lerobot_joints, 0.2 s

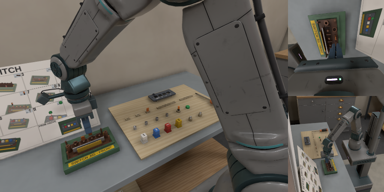R joints -44 21 -13 105 5 54 -60, 459 265 923, 0 0 -100, 100 0 0, 2. Torso joints 431. Camera 14 280 1270, 77 -41 -49, -49 -87 -4
{"j1.pos": -44.4, "j2.pos": 21.0, "j3.pos": -12.8, "j4.pos": 105.5, "j5.pos": 5.3, "j6.pos": 53.9, "j7.pos": -60.4, "grip.pos": 2, "t1.pos": 430.9}

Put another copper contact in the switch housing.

{"j1.pos": -43.7, "j2.pos": 21.4, "j3.pos": -12.5, "j4.pos": 105.7, "j5.pos": 6.0, "j6.pos": 53.3, "j7.pos": -61.3, "grip.pos": 0, "t1.pos": 430.9}
